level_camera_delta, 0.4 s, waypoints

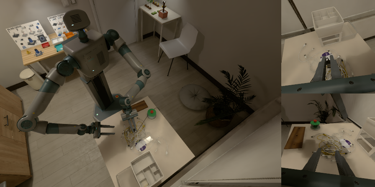R -266 1151 382, 84 52 15, 17 0 -99, 50. L -74 1071 358, 24 75 -61, -93 0 -37, 14. Base. Camera 1290, -2 83 56, 100 2 0

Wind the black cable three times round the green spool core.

R500500500 L624475429488489495486 B500500500
